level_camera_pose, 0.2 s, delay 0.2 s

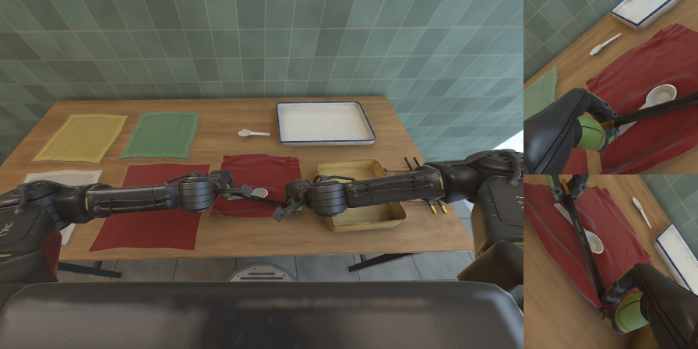R 102 564 240, 10 99 -12, -36 14 92, 0, tips 16 32 123, 23 45 124, 7 45 124, -10 43 56, -22 42 51. L -106 555 279, 8 100 -3, -1 -3 -100, 0, tips 15 -43 123, 24 -55 125, 6 -51 124, -10 -43 56, -22 -42 51. Base. Head 0 57. Camera 585, 0 84 54, 100 0 0
R525641310510599488464514592000t500500500i500500500m500500500r500500500l500500500 L474639320508600497499497400000t500500500i500500500m500500500r500500500l500500500 B500500500 E500500

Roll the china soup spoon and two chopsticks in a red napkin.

Rt501513496i497494497m499495497 L473639320510599497510496401000t501493498i499504499m500504499
